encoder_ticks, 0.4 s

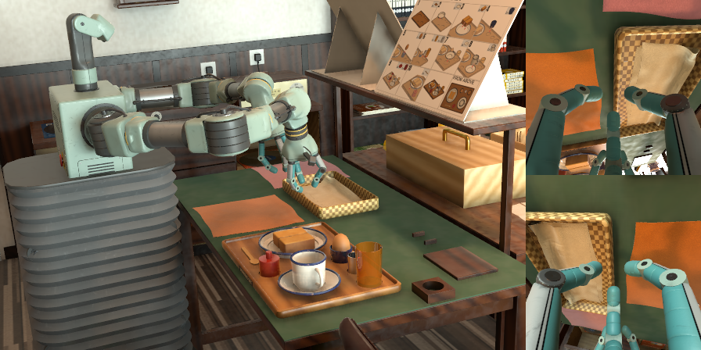R joints 100 59 -97 101 -111 89 48, 530 -307 95, 19 19 -96, -83 55 -6, 32, tips 0 -24 146, 21 12 146, -21 12 146. L joints 88 -1 -80 77 -134 104 73, 536 -133 96, 17 -20 -96, 88 47 6, 32, tips 0 24 147, 21 -12 146, -21 -12 146. Torso joints 242. Base. Camera -202 -2000 702, 32 90 -30, 93 -36 -6
3185,2715,946,3195,790,3065,2598,32,0,-24,146,21,12,146,-21,12,146,3054,2033,1140,2929,524,3229,2876,32,0,24,147,21,-12,146,-21,-12,146,242,0,0,2048

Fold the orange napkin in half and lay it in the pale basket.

3192,2800,954,3313,848,3132,2597,32,0,-24,146,22,13,146,-20,12,146,3018,2066,1182,3075,571,3283,2954,32,0,24,147,21,-12,146,-22,-13,146,243,0,0,2048
